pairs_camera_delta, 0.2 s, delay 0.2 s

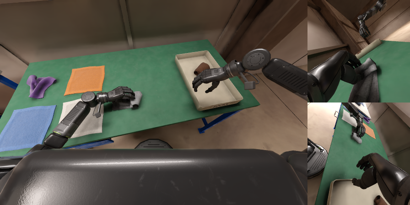R 249 -64 531, -1 48 88, -97 -21 10, 40, tips 15 19 125, 21 74 126, 4 74 125, -12 75 121, -28 76 110. L -139 -24 641, 66 17 73, -69 52 51, 20, tips 15 -29 124, 21 -64 126, 4 -65 125, -12 -64 122, -28 -66 109. Base. Head 0 60. Camera 1407, 0 -48 -88

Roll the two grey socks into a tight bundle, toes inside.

R: rotation rx=+0.0 ry=+0.0 rz=+0.0 grip=+1 thumb thumb_x=+0 thumb_y=+0 thumb_z=+0 index index_x=+0 index_y=+0 index_z=+0 middle middle_x=+0 middle_y=-1 middle_z=+0 little little_x=+0 little_y=+0 little_z=+0 | L: position x=-2 y=+0 z=-3 grip=-15 thumb thumb_x=+1 thumb_y=-12 thumb_z=-3 index index_x=-1 index_y=+5 index_z=-2 middle middle_x=+0 middle_y=+3 middle_z=-1 ring ring_x=+0 ring_y=+3 ring_z=+0 little little_x=+0 little_y=+4 little_z=+0 | base forward=+0 left=+0 turn_left=+0.0
